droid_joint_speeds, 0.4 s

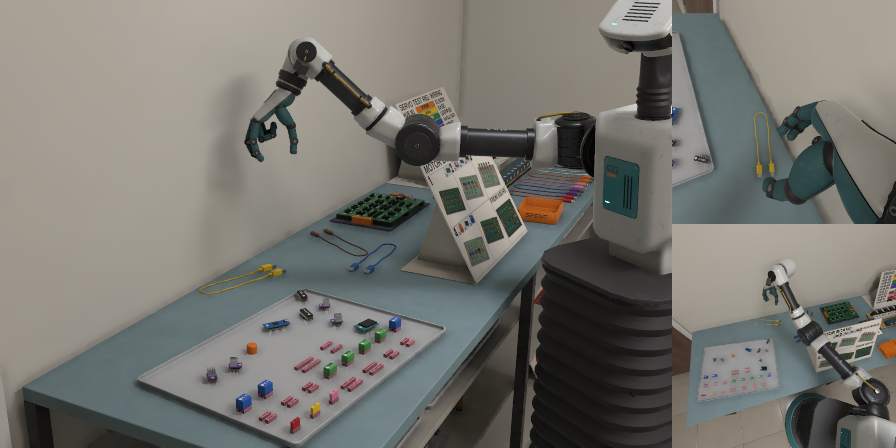R joints 88 36 49 19 -107 -1, 570 -546 307, -11 21 -97, 93 -33 -18, 58, tips 15 10 124, 23 83 125, 7 84 125, -10 40 66, -21 39 59. Torso joints 280. Base. Camera 1292 1058 722, -45 -83 -31, -88 48 0

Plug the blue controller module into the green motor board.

[0.00, 0.00, -0.01, 0.00, 0.01, 0.00, 0.40, 0.000, 0.000, 0.000, 0.000, 0.000, 0.000, 0.000, 0.000, 0.000, 0.000, 0.000, 0.000, 0.000, 0.000, 0.000, 0.000, 0.037, 0.031, 0.027]
